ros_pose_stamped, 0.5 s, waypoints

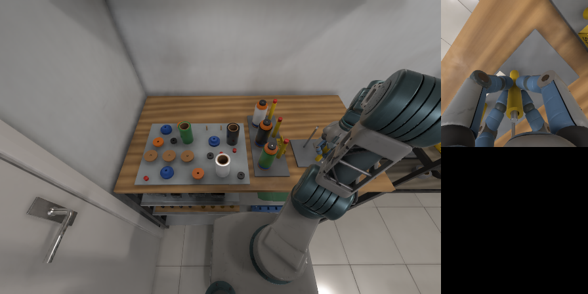R 428 -256 79, 0 0 -100, 100 0 0, 14, tips 0 -16 156, 17 0 157, 0 17 157, -17 0 157. Base. Head 2 55. Camera 12 165 686, 57 2 -82, 3 -100 0
pose: {position: {x: 0.4283, y: -0.2560, z: 0.0794}, orientation: {x: -0.706, y: -0.708, z: -0.002, w: 0.000}}
gripper: {position: 0.0143}
thumb: {thumb_x: 0.0000, thumb_y: -0.0163, thumb_z: 0.1565}
index: {index_x: 0.0166, index_y: 0.0000, index_z: 0.1570}
middle: {middle_x: 0.0000, middle_y: 0.0170, middle_z: 0.1566}
ring: {ring_x: -0.0165, ring_y: 0.0000, ring_z: 0.1571}
base: {forward: 0.0000, left: 0.0000, turn_left: 0.000}
head: {pan: 0.033, tilt: 0.960}

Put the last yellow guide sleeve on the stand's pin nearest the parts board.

pose: {position: {x: 0.4283, y: -0.2561, z: 0.0815}, orientation: {x: -0.715, y: -0.699, z: -0.002, w: 0.000}}
gripper: {position: 0.0211}
thumb: {thumb_x: 0.0000, thumb_y: -0.0209, thumb_z: 0.1567}
index: {index_x: 0.0214, index_y: 0.0000, index_z: 0.1573}
middle: {middle_x: 0.0000, middle_y: 0.0216, middle_z: 0.1570}
ring: {ring_x: -0.0211, ring_y: 0.0000, ring_z: 0.1574}
base: {forward: -0.0002, left: 0.0000, turn_left: 0.000}
